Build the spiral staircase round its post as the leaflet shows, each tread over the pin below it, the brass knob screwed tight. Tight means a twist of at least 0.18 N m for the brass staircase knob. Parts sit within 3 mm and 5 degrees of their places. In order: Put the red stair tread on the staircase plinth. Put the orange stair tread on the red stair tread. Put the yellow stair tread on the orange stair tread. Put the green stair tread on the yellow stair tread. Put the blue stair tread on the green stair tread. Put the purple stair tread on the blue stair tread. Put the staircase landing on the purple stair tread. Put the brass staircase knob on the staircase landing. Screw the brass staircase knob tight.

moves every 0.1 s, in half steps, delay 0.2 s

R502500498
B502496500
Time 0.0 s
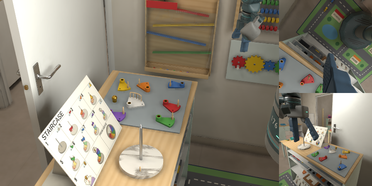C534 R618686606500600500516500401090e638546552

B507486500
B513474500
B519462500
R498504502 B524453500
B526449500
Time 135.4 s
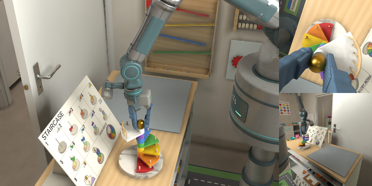C534 R499716509508600498402508516025e547574519

R507508507500520498500
R507508509500540498500
R509508509500548498500
R509508509500546498500
R509508507500530498500
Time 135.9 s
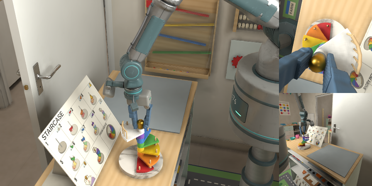C534 R499716509507600497406508534025e547573520

hold
hold
R510508505500522498500
R509508507500540498500
R511508507500548498500
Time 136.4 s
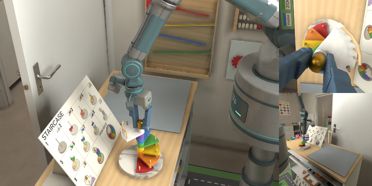C534 R499716510507600495413508549025e547573521

R512508505500546498500
R510508503500530496500
hold
hold
R510504503498502496520
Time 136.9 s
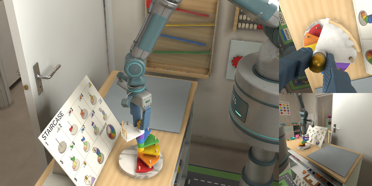C534 R500716511504600494435507575025e548572522

R508500503498498496500
R502496504498476498500
R494494503500450498500
R488494497500426500500
R491498489500410500500
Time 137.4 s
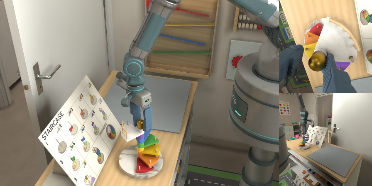C534 R500716511506600494430508571045e547572522

R495502486500402500500
R501502486500402500500
R503502486498402500500
R507500487498404500500
R511502493500418500500
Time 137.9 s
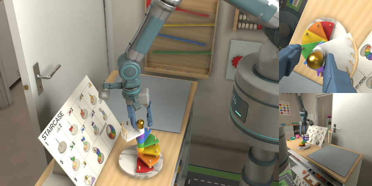C534 R498715509508600501400508496045e547574519

R514504497500438500460
R512504501500468500460
R506502502500490500460
hold
R506502502500502500472
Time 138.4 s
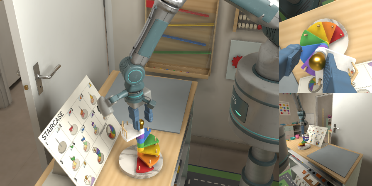C534 R499715507506600506424508436045e548573515

hold
hold
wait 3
R504508504500522498500
R503514506500540498500
R503514508500550500500
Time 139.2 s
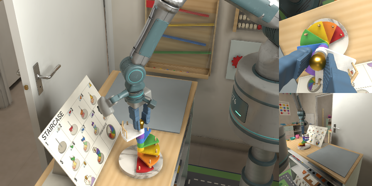C534 R499715507506600506424508435026e548573515

R503514506500548500500
R506508504500532500500
hold
hold
R506502504502504496521
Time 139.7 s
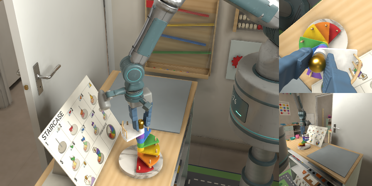C534 R499716507506600502407506464025e547574517

R506496504502504496524
R502482504
R500464502502502496517
R510440503
R524424504500502500506
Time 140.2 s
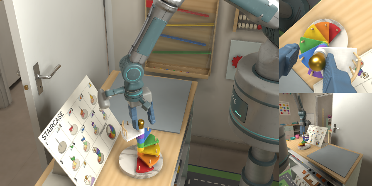C534 R499715508507600502407507465049e548573517

R549420510
R563432513500500498506
R571444516
R571452516
R559462513
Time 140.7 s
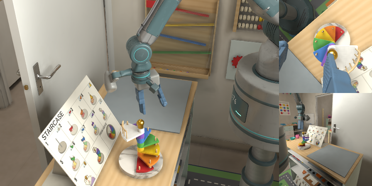C534 R508697509507600502406508466068e560558520

R541474509
R520488504
R506498500500500498503
R502502500
hold
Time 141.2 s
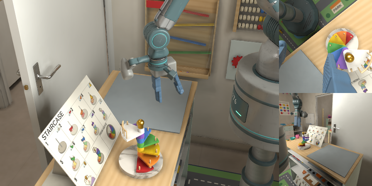C534 R520687512508600503406508466068e571548522

hold
hold
hold
hold
hold
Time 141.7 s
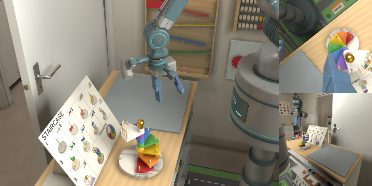C534 R520687512509600503407509466071e571548522

hold
hold
hold
hold
hold
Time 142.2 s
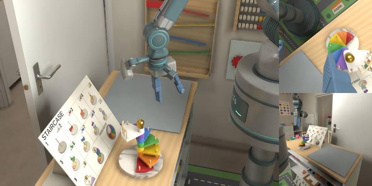C534 R520687512509600503407509466071e571548522

done
